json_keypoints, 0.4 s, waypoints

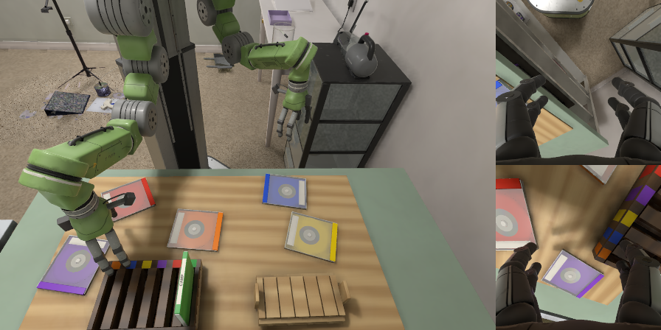R 304 -524 76, -1 1 -100, 92 -38 -1, 126, tips 18 -71 146, 18 71 147, -18 72 147, -18 -72 147. L 427 114 84, 10 1 -99, 0 100 1, 100, tips 18 59 147, 18 -58 147, -18 -59 147, -18 59 147. Base. Camera 712 -553 662, -39 54 -75, 79 61 4
{"right": {"points": [305.0, -524.4, 196.5, 236.7, -495.6, 77.1, 371.7, -551.5, 75.9], "thumb": [18.2, -71.1, 146.5], "index": [18.4, 71.0, 146.6], "middle": [-18.4, 71.9, 146.9], "ring": [-18.4, -71.9, 146.7]}, "left": {"points": [414.8, 112.8, 203.5, 426.8, 174.5, 84.9, 426.6, 54.1, 83.3], "thumb": [18.2, 58.6, 146.8], "index": [18.4, -57.9, 146.8], "middle": [-18.4, -58.8, 147.0], "ring": [-18.4, 58.7, 146.5]}, "base": [0.0, 0.0, 0.000]}

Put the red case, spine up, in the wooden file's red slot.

{"right": {"points": [299.5, -517.9, 201.8, 231.9, -489.8, 81.9, 366.9, -545.7, 81.7], "thumb": [18.2, -71.5, 146.4], "index": [18.4, 71.3, 146.8], "middle": [-18.4, 71.8, 147.0], "ring": [-18.4, -72.0, 146.7]}, "left": {"points": [409.4, 119.2, 205.1, 422.2, 180.3, 86.1, 422.0, 59.4, 85.4], "thumb": [18.2, 58.7, 146.8], "index": [18.4, -57.8, 146.8], "middle": [-18.4, -58.6, 147.0], "ring": [-18.4, 58.4, 146.6]}, "base": [-61.6, 74.5, 0.000]}
